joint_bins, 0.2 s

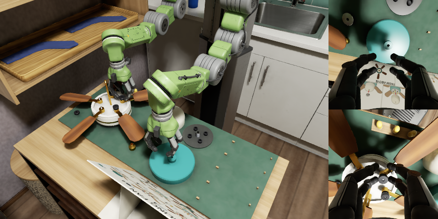R joints -24 -7 81 33 129 136 31, 493 -9 110, -1 0 -100, -54 84 1, 17, tips 19 -16 147, 18 16 146, -18 18 147, -18 -20 147. L joints 18 7 58 52 109 160 31, 535 348 139, 0 0 -100, -50 87 0, 31, tips 19 23 146, 18 -24 147, -18 -23 146, -18 24 147. Torso joints 742. Base. Camera 812 760 786, -41 -59 -69, -81 59 -3

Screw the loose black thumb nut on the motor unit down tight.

124 135 110 145 117 142 210 0 128 132 126 128 123 125 128 123 125 128 134 125 128 128 128 128 128 128 128 63 128 128 128 128 128 128 128 128 128 128 128 128 128 128 128 128
